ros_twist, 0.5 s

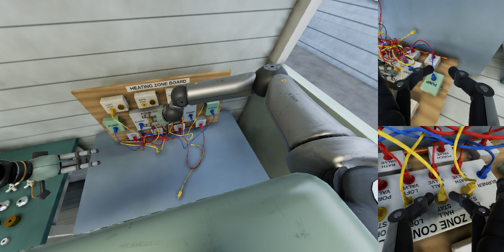R 599 21 232, 57 26 -78, -11 96 24, 24, tips 0 -21 144, 23 93 137, 0 21 147, -23 94 136. L 414 369 272, 39 -38 -84, 12 93 -36, 25, tips 0 22 145, 23 -103 129, 0 -20 147, -23 -103 129. Base. Camera 126 -16 776, 58 -15 -80, -24 -97 0

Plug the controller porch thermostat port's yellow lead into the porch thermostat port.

right_twist: {linear: {x: -0.188, y: -0.009, z: 0.033}, angular: {x: -0.07, y: -0.03, z: 0.77}}
right_gripper: {position: 0.025}
right_thumb: {thumb_x: 0.000, thumb_y: 0.000, thumb_z: 0.000}
right_index: {index_x: 0.000, index_y: 0.010, index_z: -0.008}
right_middle: {middle_x: 0.000, middle_y: 0.000, middle_z: 0.000}
right_ring: {ring_x: 0.000, ring_y: 0.010, ring_z: -0.008}
left_twist: {linear: {x: 0.000, y: 0.000, z: 0.000}, angular: {x: 0.00, y: 0.00, z: 0.00}}
left_gripper: {position: 0.025}
left_thumb: {thumb_x: 0.000, thumb_y: 0.000, thumb_z: 0.000}
left_index: {index_x: 0.000, index_y: 0.000, index_z: 0.000}
left_middle: {middle_x: 0.000, middle_y: 0.000, middle_z: 0.000}
left_ring: {ring_x: 0.000, ring_y: 0.000, ring_z: 0.000}
cmd_vel: {linear: {x: 0.000, y: 0.000}, angular: {z: 0.000}}
